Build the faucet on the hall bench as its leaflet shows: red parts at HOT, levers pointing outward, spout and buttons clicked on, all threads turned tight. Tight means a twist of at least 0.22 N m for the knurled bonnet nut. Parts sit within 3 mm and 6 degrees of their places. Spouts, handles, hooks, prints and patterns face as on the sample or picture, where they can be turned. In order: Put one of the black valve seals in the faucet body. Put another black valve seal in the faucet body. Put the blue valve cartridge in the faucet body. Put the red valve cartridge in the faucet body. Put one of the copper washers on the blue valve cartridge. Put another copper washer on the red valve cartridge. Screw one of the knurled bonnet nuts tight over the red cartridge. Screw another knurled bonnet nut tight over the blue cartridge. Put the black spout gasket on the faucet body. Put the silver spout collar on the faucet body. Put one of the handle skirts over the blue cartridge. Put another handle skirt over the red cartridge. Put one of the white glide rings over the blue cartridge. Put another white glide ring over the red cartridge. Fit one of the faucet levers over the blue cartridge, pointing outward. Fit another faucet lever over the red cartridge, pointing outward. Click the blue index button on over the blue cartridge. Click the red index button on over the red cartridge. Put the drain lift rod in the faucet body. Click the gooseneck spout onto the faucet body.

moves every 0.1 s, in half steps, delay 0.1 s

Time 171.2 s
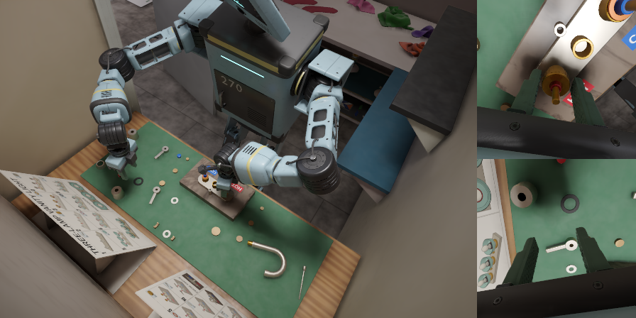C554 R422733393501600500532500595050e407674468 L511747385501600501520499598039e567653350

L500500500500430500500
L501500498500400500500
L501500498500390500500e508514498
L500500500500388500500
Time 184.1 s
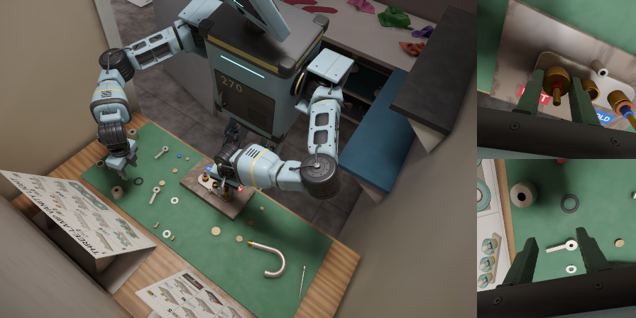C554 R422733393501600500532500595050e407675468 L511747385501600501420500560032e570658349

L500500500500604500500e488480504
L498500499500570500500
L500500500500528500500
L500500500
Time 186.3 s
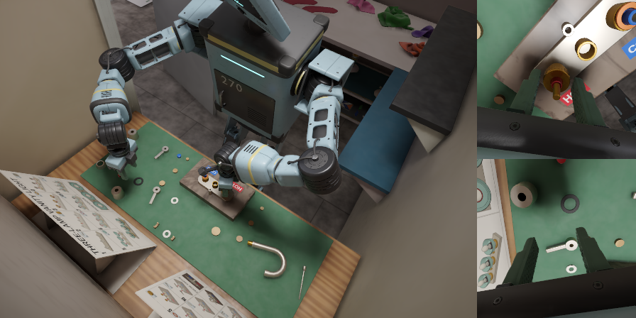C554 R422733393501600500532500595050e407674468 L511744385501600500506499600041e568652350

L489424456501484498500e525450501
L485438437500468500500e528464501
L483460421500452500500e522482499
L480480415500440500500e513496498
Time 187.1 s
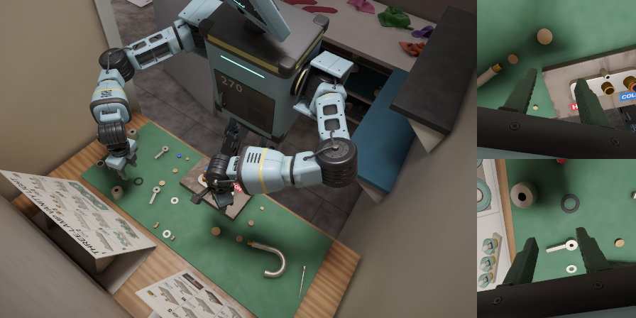C554 R422733393501600500532500595050e407674469 L504728355501600502444499583050e574644349

L482518423497442501500e481518500
L485518437500452500500e481518500
L489516460499472502500
L496524483
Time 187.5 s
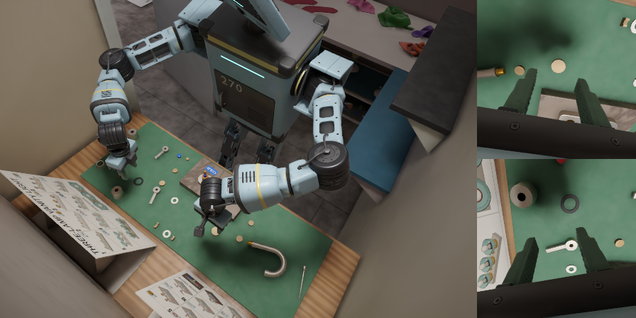C554 R422733393501600500532500595050e407674468 L501731340501600501417500556050e571647349

L499514494
hold
hold
hold
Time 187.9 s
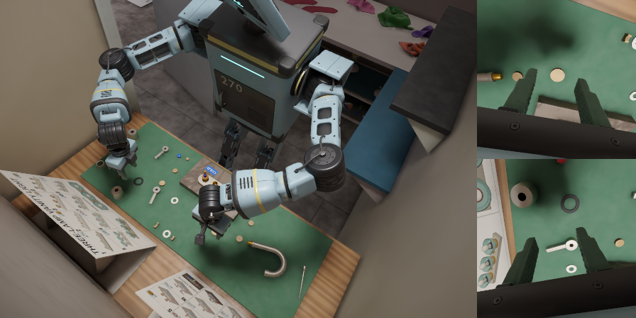C554 R422733393501600500532500595050e407675468 L500734338500600501415500553050e570649349

B500502500
B501506500
B501511500
B502518500
B503524500
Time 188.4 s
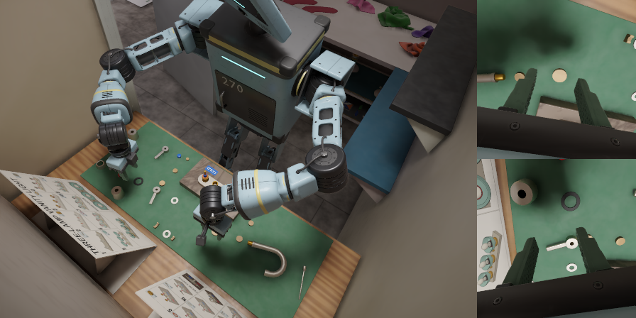C554 R424733391501600500532500595050e410675466 L503734336500600500415500553050e573649346

B503528500
B503531500
B504534500
B504535500
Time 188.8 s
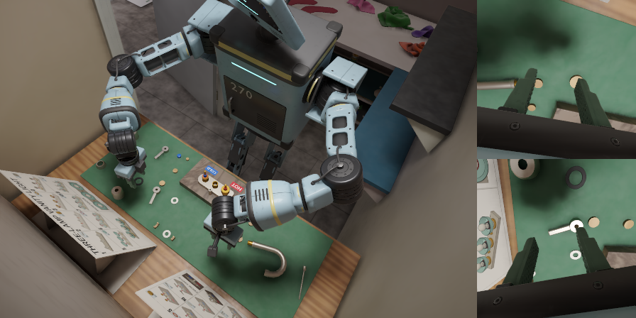C554 R434733383501600500532500595050e420675457 L512734328500600500415500553050e583649338

B504536500
B504535500
B504532500
B504529500
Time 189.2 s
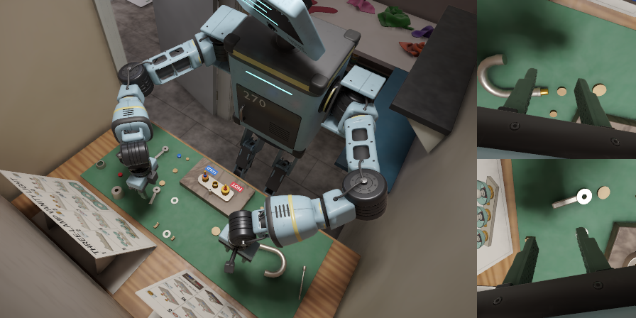C554 R445733372501600500532500595050e431675447 L524734318500600501415500553050e595649328

B503525500
B502520499
B501514500
B501508500
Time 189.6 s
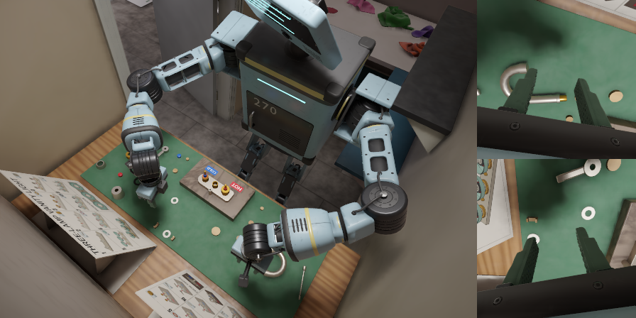C554 R452733366501600500532500595050e437675442 L531734311500600501415500553050e600649323

hold
hold
hold
hold
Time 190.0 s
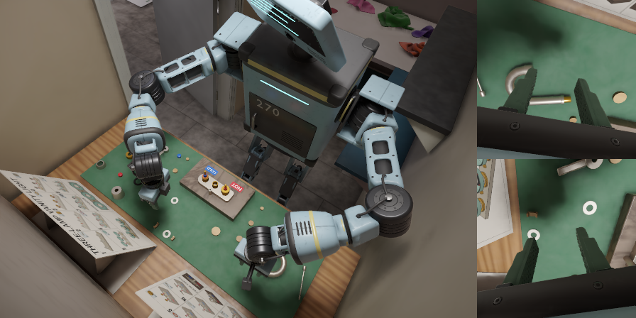C554 R453733365501600500532500595050e439675441 L532734310500600501415500553050e602649321

hold
hold
hold
R493504512500480500495
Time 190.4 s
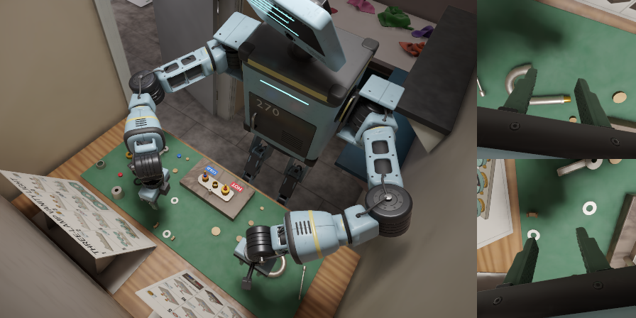C554 R454733365501600500532500595050e439675441 L532734310500600501415500553050e602649321

R483506525500460500500
R476510535500444500500
R473512540500434500500
R471514543500430500500
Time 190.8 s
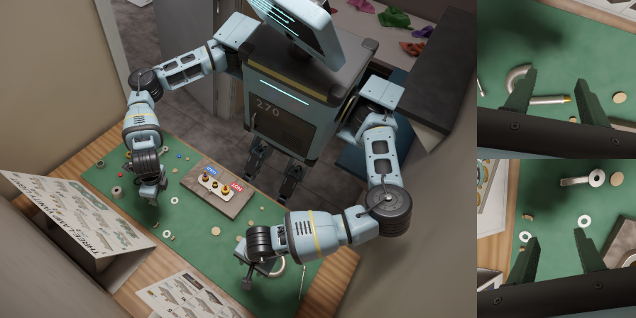C554 R450735370501600500500500600045e436675447 L532734310500600501415500553050e602649321

R471512543500428500500
R471512543500428500500e486490543
R471512543500428500500e487488541
R469512542500428500500e489490540
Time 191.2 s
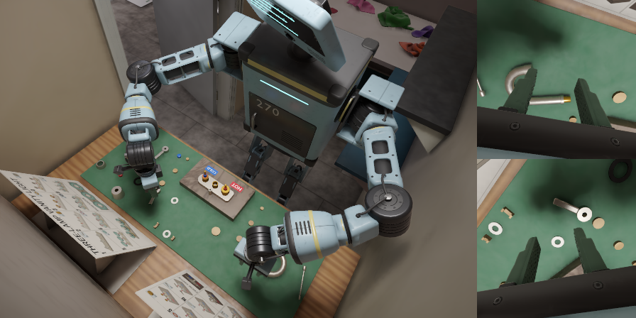C554 R443737380501600500450500586045e433673457 L532734310500600501415500553050e602649321

R469512542500428500500
R471512543500428500500
R473514544502428501500
R471512543502428501500
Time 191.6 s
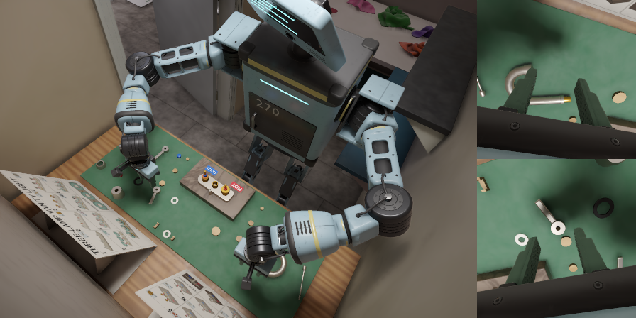C554 R437740389501600500413501549045e431672466 L532734310500600501415500553050e602649321

R470512541500428500500
R469512542500428500500
R471512543500428500500
R471512543500428500500e498488538
